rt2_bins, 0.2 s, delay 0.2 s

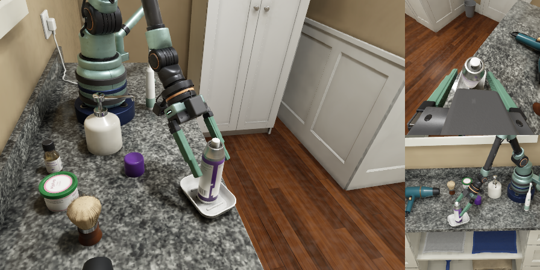R 433 -121 102, 67 -19 -72, -26 -96 1, 72. Camera 604 -518 466, -37 74 -57, 86 50 9

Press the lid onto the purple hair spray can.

0 111 128 133 122 150 141 26
